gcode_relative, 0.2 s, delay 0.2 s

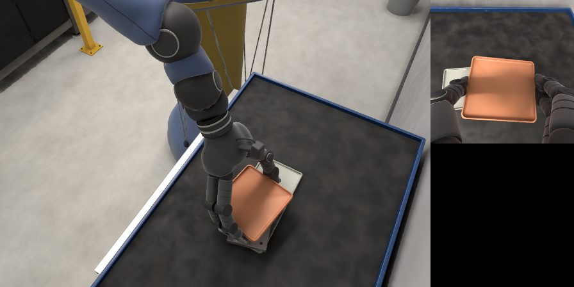R 881 -160 51, 45 28 -85, 58 -81 4, 124, tips 0 -75 177, 15 72 178, -15 70 179. Camera 1174 -307 697, -57 14 -81, 25 97 -1

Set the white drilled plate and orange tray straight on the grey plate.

G91 G1 X0.1 Y0.2 Z-2.0 A0.0 B0.0 C0.0 S132.4
M100 (thumb) 0.0 -3.3 -0.3
M100 (index) 0.0 3.4 -0.2
M100 (middle) 0.0 3.1 -0.1
